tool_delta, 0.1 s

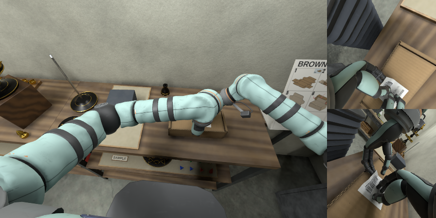R 172 499 325, -1 100 0, -99 -1 11, 13, tips 14 27 105, 18 53 106, 3 53 105. L 130 487 290, 24 66 71, 7 -74 67, 18, tips 13 -24 104, 18 -55 106, 5 -55 106. Base. Head 6 50. Camera 576, -1 81 59, 100 1 0

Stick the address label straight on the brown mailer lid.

R500498504500500500501t498499500i499499500m501501502 L500497480500500500499t500500500i500501499m499501500 B500500500
